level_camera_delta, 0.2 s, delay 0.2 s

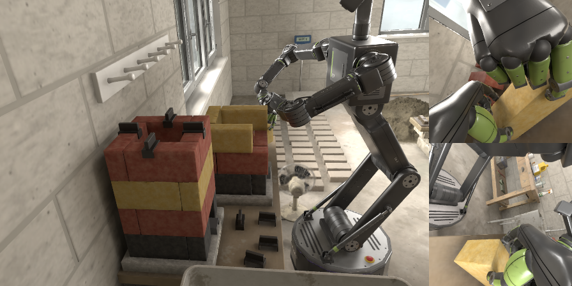R 226 688 1563, -35 89 -30, 63 -1 -78, 32, tips 16 15 124, 17 78 126, 6 45 63, -10 42 56, -22 42 51. L 151 696 1496, -20 97 -17, 65 0 -76, 30, tips 15 -18 125, 16 -81 125, 6 -44 67, -9 -40 59, -21 -39 54. Base. Camera 813, -3 44 90, 100 7 0

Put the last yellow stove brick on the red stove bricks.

R500490499500501500485t501530493i503468491m500499500r500500500l500500500 L501484501500500500485t502470492i503531493m500499497r500499497l500500498 B500500500
